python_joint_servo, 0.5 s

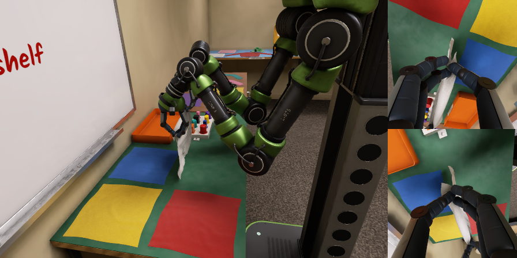R joints -23 20 127 -23 -110 -161, 503 -83 241, 0 0 -100, -98 19 0, 0, tips 0 -4 146, 12 6 147, -12 8 148. L joints -19 16 129 -21 -107 -161, 500 115 221, 0 0 -100, 98 22 0, 0, tips 0 4 145, 12 -14 145, -12 -8 147. Torso joints 599. Base. Camera 252 822 614, 22 -86 -46, -98 -21 -6
right.servo_j([-0.408, 0.344, 2.213, -0.400, -1.925, -2.804])
right.gripper.move(0.000)
right.move_thumb(0.000, -0.004, 0.146)
right.move_index(0.012, 0.006, 0.147)
right.move_middle(-0.012, 0.008, 0.148)
left.servo_j([-0.337, 0.272, 2.243, -0.364, -1.875, -2.813])
left.gripper.move(0.000)
left.move_thumb(0.000, 0.004, 0.145)
left.move_index(0.012, -0.014, 0.145)
left.move_middle(-0.012, -0.008, 0.147)
torso.move(0.599)
base.move(0.000, 0.000, 0.000)

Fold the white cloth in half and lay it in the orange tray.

right.servo_j([-0.408, 0.359, 2.213, -0.406, -1.941, -2.808])
right.move_thumb(0.000, 0.005, 0.142)
right.move_index(0.012, 0.000, 0.145)
right.move_middle(-0.012, -0.001, 0.144)
left.servo_j([-0.336, 0.285, 2.244, -0.365, -1.888, -2.819])
left.move_thumb(0.000, -0.002, 0.142)
left.move_index(0.012, -0.013, 0.145)
left.move_middle(-0.012, -0.001, 0.144)
